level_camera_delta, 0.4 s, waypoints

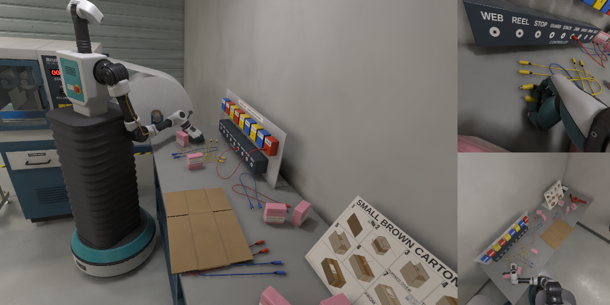R -137 769 1563, 16 95 28, 89 -1 -46, 0, tips 19 36 105, 19 57 107, 7 43 65, -9 41 58, -20 38 54. Base. Camera 764, 4 47 88, 100 -9 0

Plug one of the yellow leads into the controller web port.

R521355455487506473500t502524482i506476482m500500500r500500500l501500500 B500500500
